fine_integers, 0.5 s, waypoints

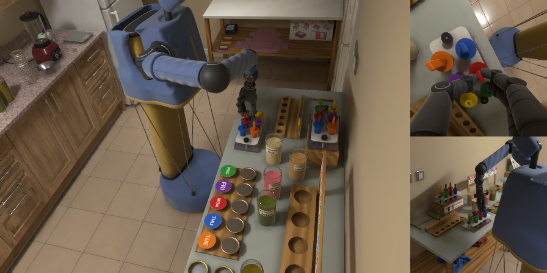R 506 -39 157, -12 -2 -99, -94 34 11, 5, tips 0 -10 176, 15 12 178, -15 22 178. Base. Camera 1188 -1379 1397, -44 59 -68, 86 50 -11
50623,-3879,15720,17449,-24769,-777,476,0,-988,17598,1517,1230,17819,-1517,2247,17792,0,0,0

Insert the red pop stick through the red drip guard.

50636,-3873,15686,17553,-24690,-788,889,0,-1249,17600,1517,1495,17842,-1517,2547,17792,0,3,1
